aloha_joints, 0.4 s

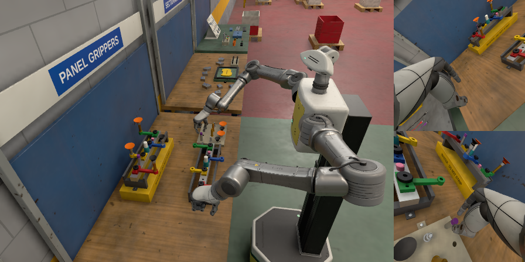R joints 62 66 -87 105 53 -30 37, 665 -254 102, 0 0 -100, 82 58 0, 16, tips 15 28 134, 16 73 136, 7 47 80, -11 43 71. L joints 92 117 -101 121 95 -40 11, 502 551 333, 0 0 -100, -98 20 0, 26, tips 14 -21 134, 16 -80 136, 7 -47 80, -11 -44 71. Torso joints 845. Base. Camera 380 1150 1134, 18 -79 -58, -98 -18 -5
[1.608, 2.042, -1.759, 2.111, 1.657, -0.699, 0.184, 0.25, 0.014, -0.021, 0.134, 0.016, -0.080, 0.136, 0.007, -0.047, 0.080, -0.011, -0.044, 0.071, 1.078, 1.144, -1.514, 1.828, 0.928, -0.523, 0.647, 0.15, 0.015, 0.028, 0.134, 0.016, 0.073, 0.136, 0.007, 0.047, 0.080, -0.011, 0.043, 0.071, 0.845, 0.000, 0.000, 0.000]

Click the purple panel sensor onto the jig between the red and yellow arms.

[1.608, 2.043, -1.759, 2.112, 1.657, -0.699, 0.184, 0.25, 0.014, -0.021, 0.134, 0.016, -0.080, 0.136, 0.007, -0.047, 0.080, -0.011, -0.044, 0.071, 1.028, 1.111, -1.508, 1.783, 0.889, -0.495, 0.648, 0.15, 0.015, 0.028, 0.134, 0.016, 0.073, 0.136, 0.007, 0.047, 0.080, -0.011, 0.044, 0.072, 0.845, 0.000, 0.000, 0.000]
